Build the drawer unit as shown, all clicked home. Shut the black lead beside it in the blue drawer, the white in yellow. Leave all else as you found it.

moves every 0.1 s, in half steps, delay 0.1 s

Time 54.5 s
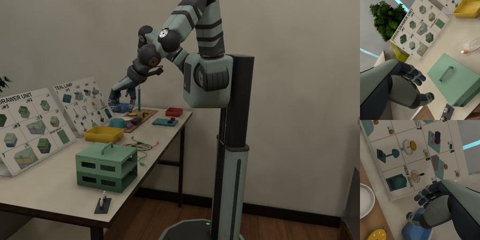C517 R416599701497596528400498498027t512520604i518560605m503560605r490561602e459504648 L459563478500600500595500468027t512480604i518441605m504441605r489441602e522469498

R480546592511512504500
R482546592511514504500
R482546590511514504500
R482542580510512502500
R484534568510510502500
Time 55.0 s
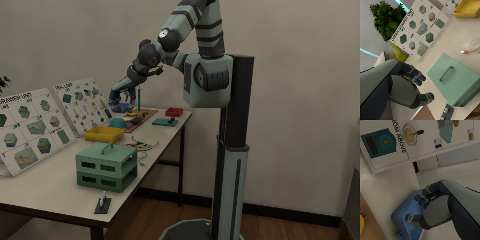C517 R410613728499592538401495510030t512518605i518560605m503560606r490561602e459526664 L458563478500600500595500468027t512480604i518441605m504441605r489441602e522469498

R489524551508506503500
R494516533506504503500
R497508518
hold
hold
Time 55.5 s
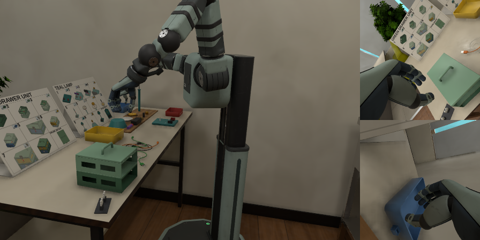C517 R408618739500590543401493515030t512518605i518560605m503560606r490561602e462535669 L458563478500600500595500468027t512480604i518441605m504441605r489441602e522470498

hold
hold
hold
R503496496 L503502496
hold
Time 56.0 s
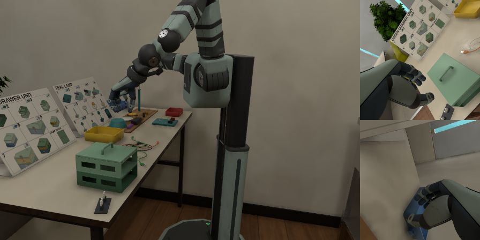C517 R408618739500590543401493515030t512518605i518560605m503560606r490561602e462535669 L458563478500600500595500468027t512480604i518441605m504441605r489441602e522470498

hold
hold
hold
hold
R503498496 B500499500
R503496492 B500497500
